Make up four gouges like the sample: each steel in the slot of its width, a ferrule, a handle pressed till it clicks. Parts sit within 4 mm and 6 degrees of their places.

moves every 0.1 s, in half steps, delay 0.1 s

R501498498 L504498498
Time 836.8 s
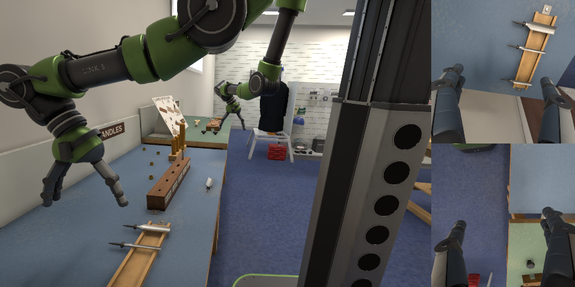C516 R527560552500600500400500501126t500425646i512574647m488574647e552496477 L434560344500600500600500499126t500575645i512426647m488426647e498473343

B500496499
B500487496
B500474493
L503496507 B500462490
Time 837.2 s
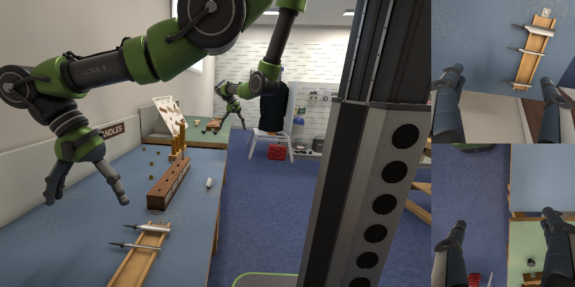C516 R529559556500600501400500502126t500425646i512574647m488574647e553496483 L434560349500600501600500498126t500575645i512426647m488426647e497473349

B500452487
B500447485
B500445484
B499447485
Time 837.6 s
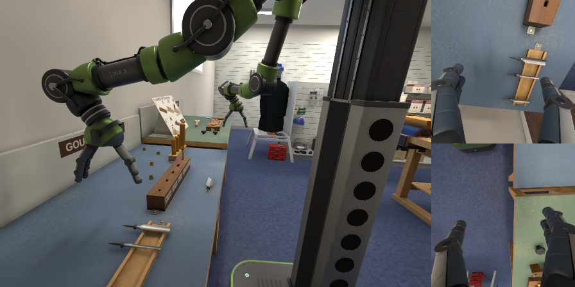C516 R536560582500600500400500507126t500425646i512574647m488574647e557496505 L432559379500600500600500494126t500575645i512426647m488426647e496473374

B499452487
B500461489
B500472492
B500484495
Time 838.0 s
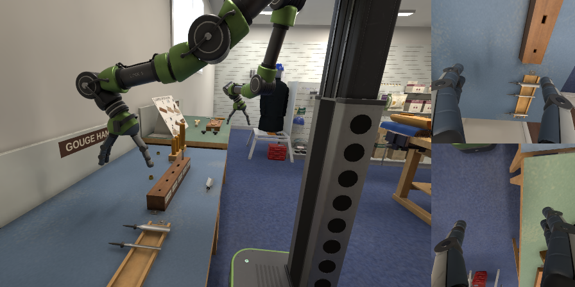C516 R543560600500600499400500510126t500425646i512574647m488574647e561496523 L432559401500600500600500490126t500575645i512426647m488426647e495473394

hold
hold
hold
hold
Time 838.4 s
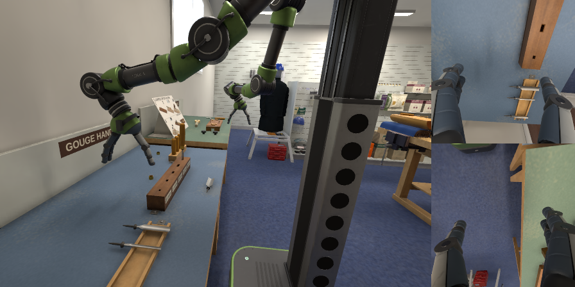C516 R543560600500600500401500510126t500425646i512574647m488574647e561496524 L432560402500600500600500490126t500575645i512426647m488426647e495473396

hold
R504502505
hold
hold
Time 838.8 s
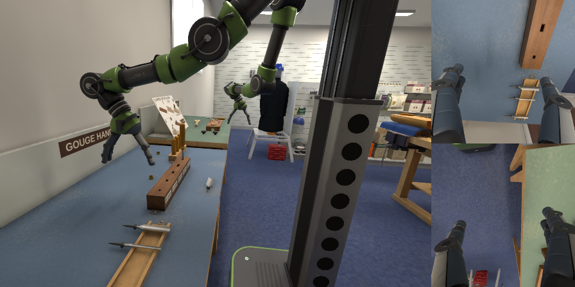C516 R543560602500600500401500510126t500425646i512574647m488574647e561496525 L432559403500600500600500490126t500575645i512426647m488426647e495473396

hold
hold
hold
hold
